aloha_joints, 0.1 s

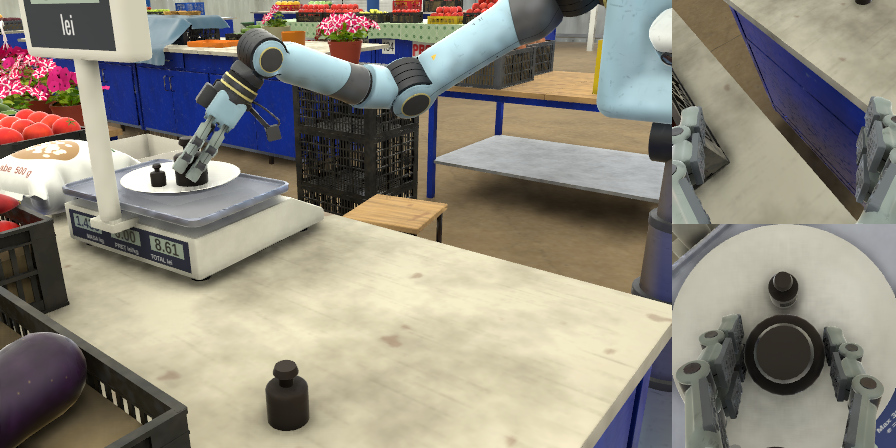R joints 35 44 73 24 -75 22, 598 -650 988, 51 -36 -78, -58 -82 1, 59. L joints 21 29 111 54 -68 150, 591 257 1059, 75 -48 -47, -61 -76 -20, 104. Torso joints 466. Camera 1208 232 1262, -70 -62 -35, -66 75 -3
[0.366, 0.505, 1.939, 0.942, -1.182, 2.612, 1.00, 0.612, 0.772, 1.270, 0.417, -1.301, 0.376, 0.56, 0.466]

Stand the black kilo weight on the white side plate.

[0.366, 0.505, 1.939, 0.942, -1.182, 2.612, 1.00, 0.611, 0.771, 1.270, 0.415, -1.303, 0.377, 0.69, 0.466]
